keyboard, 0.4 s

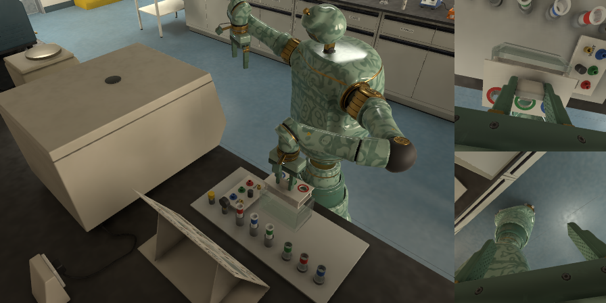R 33 628 1356, 0 100 0, -36 0 93, 110. L 164 810 799, 0 100 0, -72 0 69, 39. Base. Camera 990, -2 64 77, 100 3 0

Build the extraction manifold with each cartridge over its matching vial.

L> a2 f16 j1 x12
